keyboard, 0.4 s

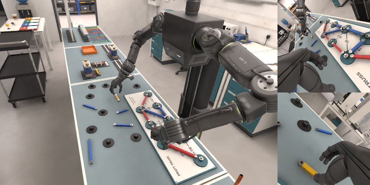R -136 685 1028, 0 100 0, -92 0 -39, 31, tips 13 18 105, 20 61 105, 5 61 105, -9 34 56, -18 33 50. L 114 594 508, 0 100 1, 34 1 -94, 43, tips 12 -11 104, 20 -68 106, 5 -67 105, -8 -34 56, -18 -33 50. Base. Camera 737, 2 55 83, 100 -3 0

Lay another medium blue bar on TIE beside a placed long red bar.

L> a8 f3 w11 i1
